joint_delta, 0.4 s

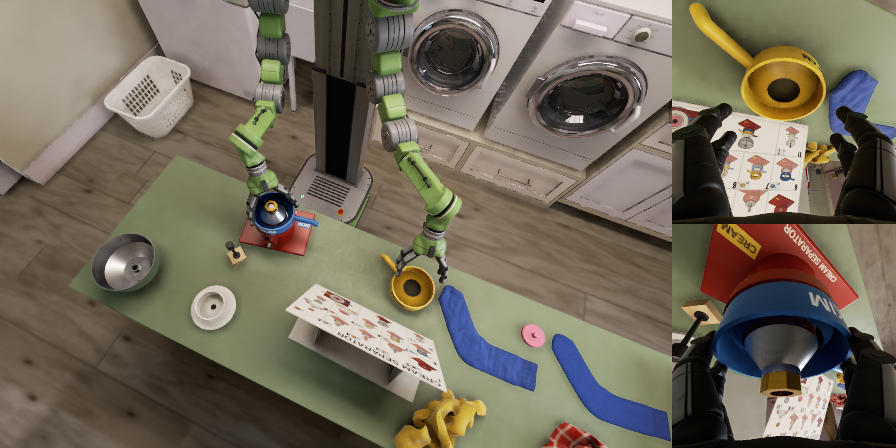R joints -19 13 36 70 53 -115 -80, 603 51 134, 30 37 -88, -78 62 0, 126, tips 19 -76 145, 18 74 146, -18 75 146, -18 -77 145. L joints 40 17 43 49 41 -99 -82, 591 562 118, 45 14 -88, -28 96 1, 117, tips 18 66 147, 18 -66 146, -18 -66 147, -18 66 147. Torso joints 765. Base. Camera 981 417 1080, -40 -15 -90, -41 91 3

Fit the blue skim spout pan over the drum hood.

R501507480514500501500500t500498500i500501500m500501500r500499499 L500500500500500500500501t500500500i500500500m500500500r500500500 B500500500
